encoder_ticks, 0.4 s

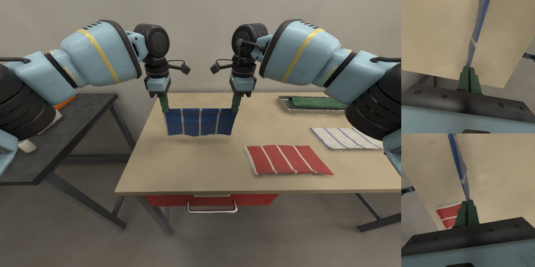R joints 131 16 -91 59 -81 97 -47, 632 -126 1017, 0 1 -100, 100 1 0, 3. L joints 131 16 -91 59 98 -98 -47, 633 129 1015, 1 0 -100, -100 0 -1, 2. Torso joints 378. Base. Head 0 43. Camera 207 0 1286, 73 0 -68, 0 -100 0
3541,2230,1012,2715,1128,3156,1510,3,3538,2232,1015,2721,3164,935,1519,2,378,0,0,2048,2048,2538

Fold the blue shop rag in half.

3517,2269,1001,2815,1108,3120,1561,6,3520,2279,994,2828,3156,982,1568,0,380,0,0,2048,2048,2540
